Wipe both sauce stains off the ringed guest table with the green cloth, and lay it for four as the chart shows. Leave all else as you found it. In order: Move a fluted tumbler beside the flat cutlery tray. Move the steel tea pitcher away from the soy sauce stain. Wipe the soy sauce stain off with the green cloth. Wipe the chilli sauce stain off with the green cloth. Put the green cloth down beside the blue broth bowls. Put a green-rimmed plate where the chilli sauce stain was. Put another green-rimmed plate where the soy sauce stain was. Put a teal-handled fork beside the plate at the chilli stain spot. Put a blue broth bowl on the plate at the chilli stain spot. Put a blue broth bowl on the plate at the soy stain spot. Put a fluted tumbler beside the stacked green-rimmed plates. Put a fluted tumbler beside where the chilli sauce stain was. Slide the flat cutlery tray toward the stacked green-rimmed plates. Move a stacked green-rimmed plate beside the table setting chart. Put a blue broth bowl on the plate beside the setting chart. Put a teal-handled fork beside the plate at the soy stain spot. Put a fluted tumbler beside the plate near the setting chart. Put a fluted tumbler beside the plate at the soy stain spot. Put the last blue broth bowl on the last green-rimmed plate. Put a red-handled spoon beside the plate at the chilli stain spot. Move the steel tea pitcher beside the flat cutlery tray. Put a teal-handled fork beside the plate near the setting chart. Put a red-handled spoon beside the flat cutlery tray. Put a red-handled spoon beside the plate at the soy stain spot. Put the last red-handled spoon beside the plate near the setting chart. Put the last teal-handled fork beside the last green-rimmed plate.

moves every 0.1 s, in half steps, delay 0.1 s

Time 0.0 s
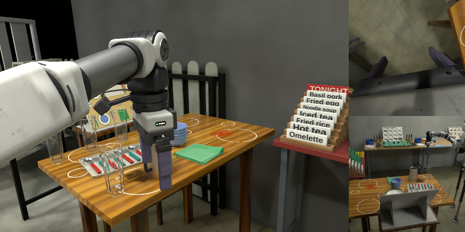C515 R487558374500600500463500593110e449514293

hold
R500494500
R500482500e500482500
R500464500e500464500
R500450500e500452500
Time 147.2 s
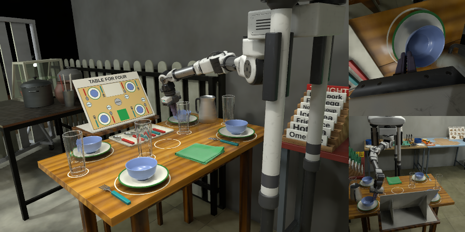C515 R496601639518597518568474568004e552522571

hold
hold
hold
hold
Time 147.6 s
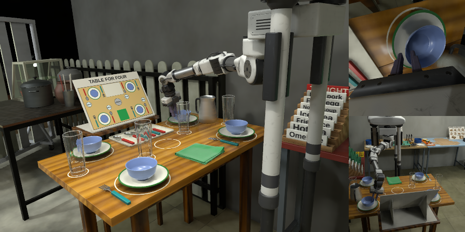C515 R496601639518597518568474568020e552523571

hold
R497478496
R490458489
R474452471497500505500
R455466450491500507505
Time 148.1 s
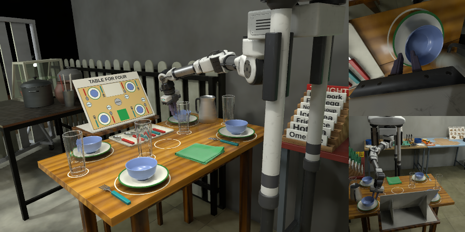C515 R495597638518597519568474568020e553520571

R431490425484500514500
R412512405478498519500
R409528400479498521500
R416534409480498519500
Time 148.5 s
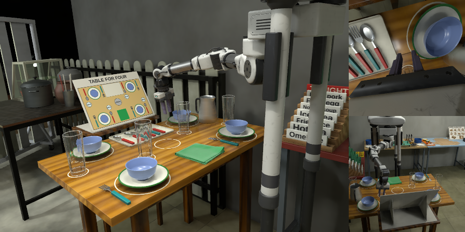C515 R483594624509599509570487570025e552519571

R438538434488500512500
R464538459
R483524482498500502500
hold
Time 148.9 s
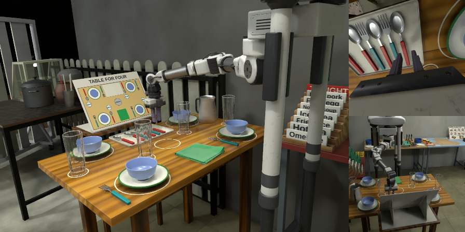C515 R470601610501600500570499571025e548524570

R500500500
hold
hold
R500516498
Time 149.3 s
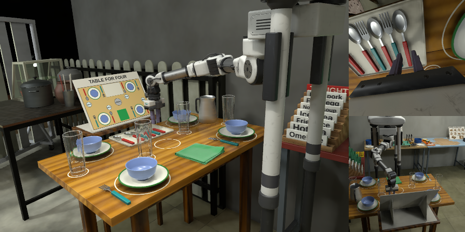C515 R469603609500600500570500571025e548525570

R499534496
R499548496
R498546498
R500534500
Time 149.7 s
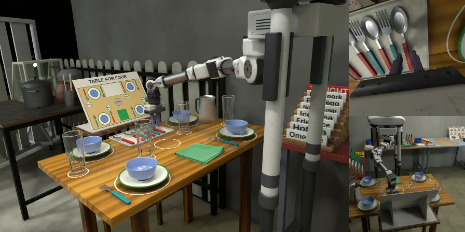C515 R469609608500600500570500571025e548527570

R500518500
R500508502
hold
R500500500
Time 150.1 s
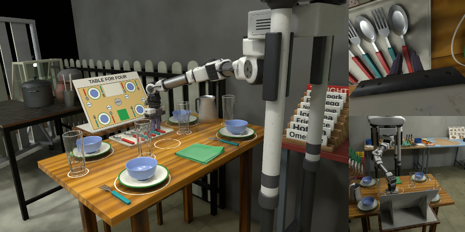C515 R469613609500600500570500571025e547530569

R500500500500500500475
hold
R500500500
hold
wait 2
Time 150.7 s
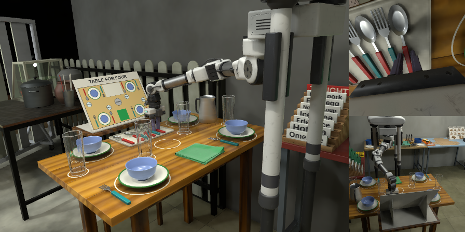C515 R469613608500600500570500572014e546530569

hold
hold
R500480500
R502458500
R504424497
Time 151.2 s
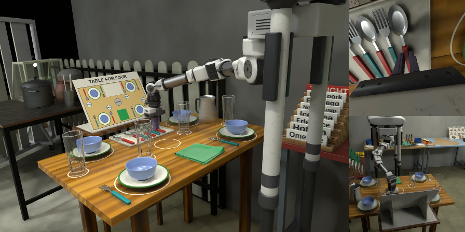C515 R469611609500600500570500571013e547530569

R509402493
R520382485
R539378474
R557384462
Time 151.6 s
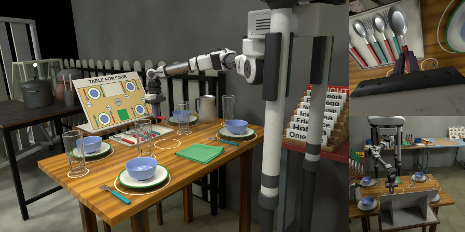C515 R473587606500600500570500571013e556515572

R576398451
R593418442
R606436437
R616454437
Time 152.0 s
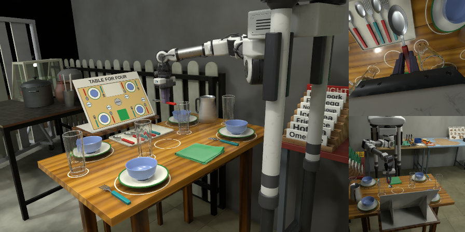C515 R488571596500600501570500571013e571504572

R623466438
R626478446
R631488453
R634500465
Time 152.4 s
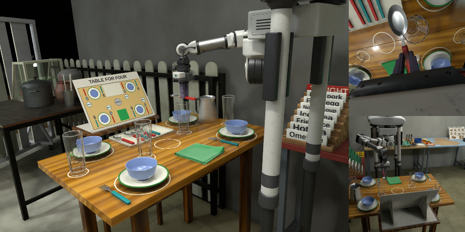C515 R512565585500600500570500571013e597496566

R638510476
R638524491500502500500
R635532501
R633542513
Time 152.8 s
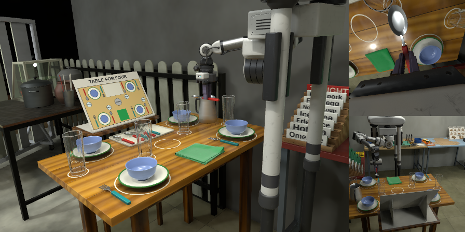C515 R540568581499600500571500571013e622495554

R630548522
R625556529
R622558535500500498500
R617564540
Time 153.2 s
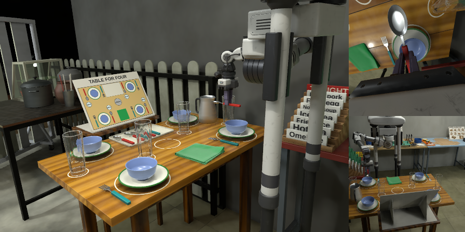C515 R566578585499600500571501571013e640500539

R613570543
R607580541
R599586541
R580594535e514558488
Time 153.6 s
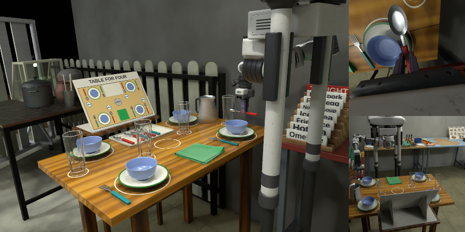C515 R588593594500600499571501571013e648508531

R556596526e506560499
R530584514e501552504
R511562507
R500540500
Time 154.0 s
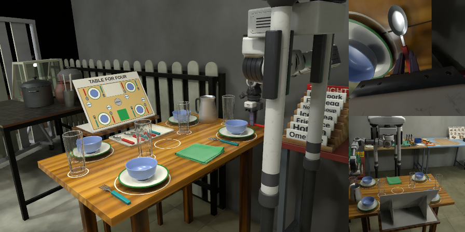C515 R598610598500600499571500571013e650519530

R498518500500500500510
R498506500500500500509
hold
hold
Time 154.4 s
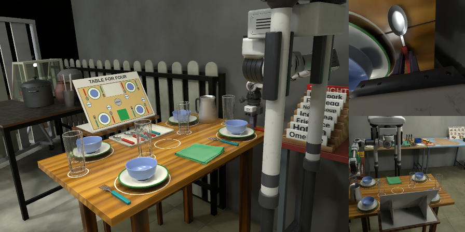C515 R598614598500600500571500571013e649523531

hold
hold
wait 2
R500480500
R500454500
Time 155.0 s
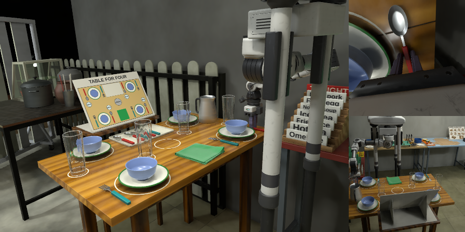C515 R598614598500600500571500571022e649523531

R498418502
R495394505500500500540
R484376514500500500540
R471372524500500500540
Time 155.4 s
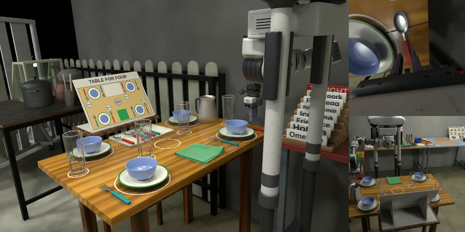C515 R598600599500600500570500571022e650514529

R451382541500500500540
R435398556498500500540
R419422570498500500540
R409440582500500500540
